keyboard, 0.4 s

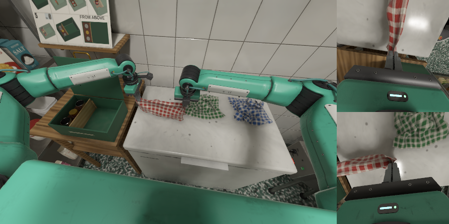R 87 492 439, 3 97 23, 99 0 -13, 2. L -163 496 482, 8 100 2, -17 4 -99, 2. Base. Head 9 52. Camera 655, 0 79 62, 100 0 0

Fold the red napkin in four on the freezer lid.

R> a3 f17 s23 z2 L> a4 f20 s21 i3 l1
